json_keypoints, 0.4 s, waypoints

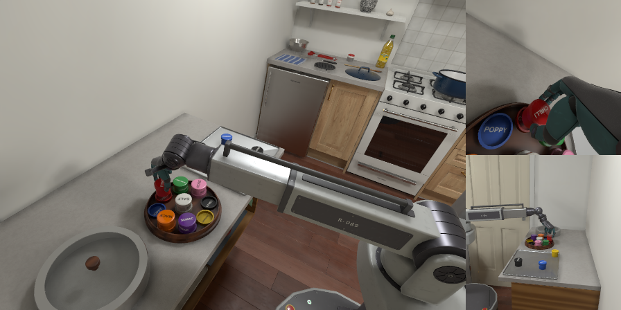R 779 -192 947, 0 0 -100, 71 -71 0, 47, tips 15 15 122, 24 78 123, 6 77 123, -8 29 64, -17 31 56. Camera 508 419 1565, 5 -80 -60, -99 -13 9
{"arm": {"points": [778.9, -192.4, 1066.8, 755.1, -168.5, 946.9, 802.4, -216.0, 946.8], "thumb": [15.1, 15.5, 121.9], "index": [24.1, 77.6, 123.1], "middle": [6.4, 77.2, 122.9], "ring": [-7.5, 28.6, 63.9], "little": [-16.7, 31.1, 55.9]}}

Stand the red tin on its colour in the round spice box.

{"arm": {"points": [778.9, -191.9, 1048.5, 760.5, -173.1, 928.5, 797.1, -210.8, 928.5], "thumb": [16.9, 38.9, 116.0], "index": [22.6, 65.8, 121.9], "middle": [6.3, 63.2, 119.0], "ring": [-7.8, 28.3, 63.3], "little": [-16.1, 30.6, 57.1]}}
